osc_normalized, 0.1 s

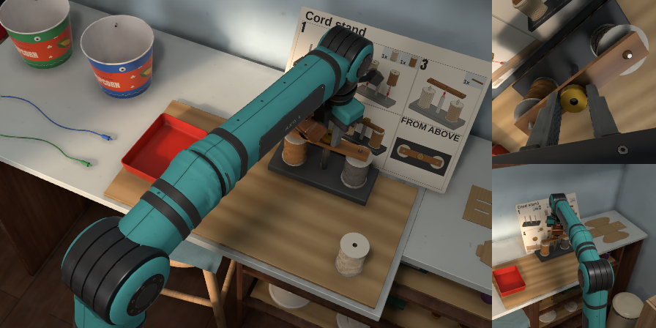R 773 71 143, 0 0 -100, -10 -100 0, 29. Camera 73 -390 1123, 42 43 -80, 72 -70 1

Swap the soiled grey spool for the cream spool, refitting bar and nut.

[0.000, -0.001, -0.002, 0.006, -0.001, 0.002, 0.28]
